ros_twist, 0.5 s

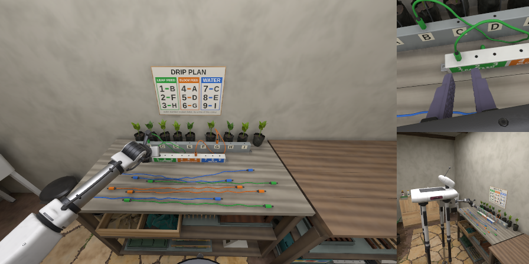R 773 238 953, 73 2 -68, 7 -100 4, 24. Base. Head 0 34. Camera 258 0 1435, 83 0 -56, 0 -100 0

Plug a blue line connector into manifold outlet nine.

twist: {linear: {x: -0.022, y: -0.271, z: 0.037}, angular: {x: -0.67, y: 0.63, z: 0.61}}
gripper: {position: 0.024}
cmd_vel: {linear: {x: 0.000, y: 0.000}, angular: {z: 0.000}}
head: {pan: 0.00, tilt: 0.00}
